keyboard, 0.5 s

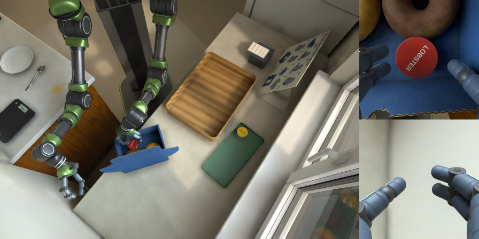R -502 1108 83, 41 24 -88, -40 -82 -41, 30, tips 0 -24 146, 12 22 147, -12 22 146. L -308 1254 366, 3 97 -24, -99 0 -14, 68, tips 0 43 145, 12 -42 146, -12 -41 147. Base. Camera 2120, -3 93 37, 100 3 0

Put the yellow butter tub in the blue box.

R> x1 L> d72 r62 w9 i1 q7 z2 index 0 -1 0 middle 0 -2 0
